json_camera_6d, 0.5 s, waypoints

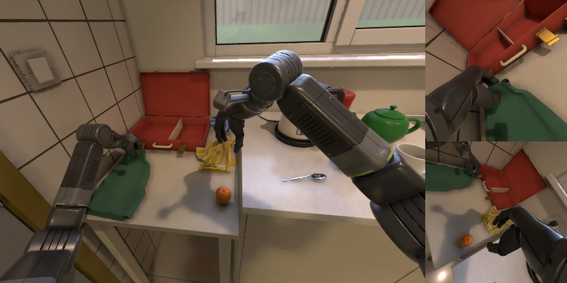R 46 5 479, 4 83 56, -54 -46 71, 46, tips 15 17 124, 24 77 125, 6 78 125, -10 40 66, -21 39 60. L -320 59 732, 5 76 65, -11 65 -75, 2, tips 16 -41 122, 23 -58 125, 6 -57 124, -10 -43 56, -22 -42 51. Base. Head 21 29. Camera 1330, -4 -82 -57
{"right": {"position": [0.046, 0.005, 0.479], "rotation": [-0.840, 0.329, -0.432, -0.542, -0.457, 0.705], "gripper": 0.046, "thumb": [0.015, 0.017, 0.124], "index": [0.024, 0.077, 0.125], "middle": [0.006, 0.078, 0.125], "ring": [-0.010, 0.040, 0.066], "little": [-0.021, 0.039, 0.060]}, "left": {"position": [-0.320, 0.059, 0.732], "rotation": [0.992, 0.031, -0.119, -0.110, 0.654, -0.748], "gripper": 0.002, "thumb": [0.016, -0.041, 0.122], "index": [0.023, -0.058, 0.125], "middle": [0.006, -0.057, 0.124], "ring": [-0.010, -0.043, 0.056], "little": [-0.022, -0.042, 0.051]}, "base": [0.000, 0.000, 0.000], "head": [0.369, 0.501]}

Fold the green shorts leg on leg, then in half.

{"right": {"position": [0.020, 0.007, 0.477], "rotation": [-0.795, 0.369, -0.482, -0.606, -0.431, 0.669], "gripper": 0.046, "thumb": [0.015, 0.017, 0.124], "index": [0.024, 0.077, 0.125], "middle": [0.006, 0.077, 0.125], "ring": [-0.010, 0.040, 0.066], "little": [-0.021, 0.039, 0.060]}, "left": {"position": [-0.360, 0.079, 0.706], "rotation": [0.999, -0.008, -0.052, -0.034, 0.651, -0.759], "gripper": 0.000, "thumb": [0.017, -0.054, 0.117], "index": [0.022, -0.050, 0.122], "middle": [0.006, -0.051, 0.121], "ring": [-0.010, -0.043, 0.056], "little": [-0.021, -0.042, 0.051]}, "base": [0.001, 0.014, -0.070], "head": [0.369, 0.501]}
